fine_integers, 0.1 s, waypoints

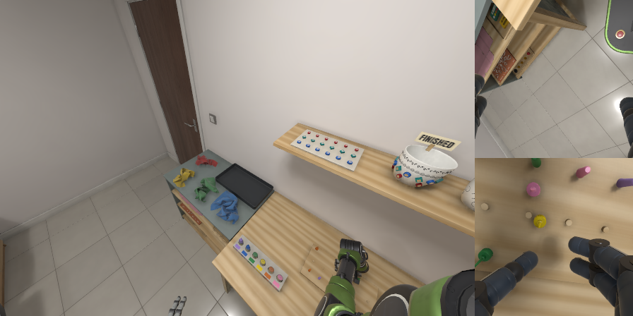R 343 -567 860, 2 6 -100, 43 90 7, 30, tips 0 -24 146, 12 23 147, -12 23 147. L 166 211 1011, 48 -5 -88, -87 8 -48, 126, tips 0 75 145, 12 -74 147, -12 -74 147. Base. Camera 115 -4 1845, 76 -3 -65, -4 -100 0
34258,-56652,86043,6987,30534,1051,2983,0,-2426,14550,1152,2255,14688,-1152,2278,14670,16613,21148,101143,-18602,20358,-5244,12610,0,7518,14543,1152,-7406,14654,-1152,-7406,14654,0,0,0

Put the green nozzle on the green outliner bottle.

31972,-64260,85103,4344,31058,788,2896,0,-2355,14577,1151,2231,14683,-1151,2205,14667,16624,21116,101149,-18609,20360,-5235,12610,0,7519,14543,1152,-7410,14652,-1151,-7410,14652,3,1,-1
